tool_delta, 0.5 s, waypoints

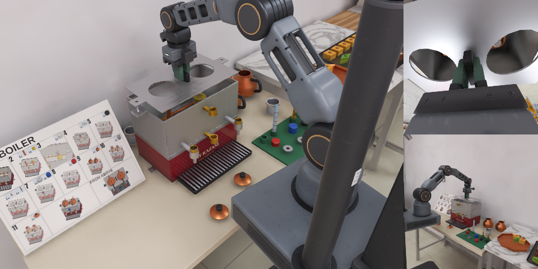R -91 559 995, 0 100 0, 74 0 67, 14. Base. Camera 1604, -3 63 77, 100 5 0

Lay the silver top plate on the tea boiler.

R500500508500500500486 B500500500
